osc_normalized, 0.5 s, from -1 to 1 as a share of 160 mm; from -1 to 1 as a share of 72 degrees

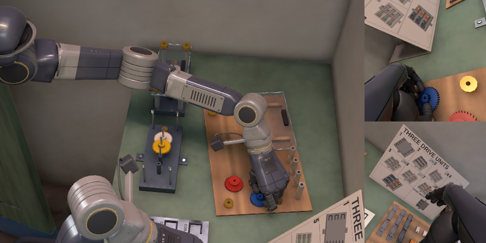R 491 -240 305, 0 0 -100, 100 0 0, 96, tips 15 -12 123, 21 106 124, 4 106 125, -13 107 122, -28 104 102. L 666 96 8, 1 -1 -100, -52 85 -2, 13, tips 17 -27 107, 17 -67 108, 6 -44 74, -10 -40 66, -21 -39 59. Base. Camera 523 -634 1166, -5 64 -77, 100 9 1

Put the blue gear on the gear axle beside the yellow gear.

[0.000, 0.000, 0.000, 0.000, 0.000, 0.000, -1.00, 0.000, 0.000, 0.000, 0.000, 0.000, 0.000, 0.000, 0.000, 0.000, 0.000, 0.000, 0.000, 0.000, 0.000, 0.000, 0.000, 0.000, 0.000, 0.000, 0.000, 0.000, 0.94, 0.000, -0.025, 0.000, 0.007, 0.048, 0.001, 0.000, 0.000, 0.000, 0.000, 0.000, 0.000, 0.000, 0.000, 0.000, 0.000, 0.000, 0.000]
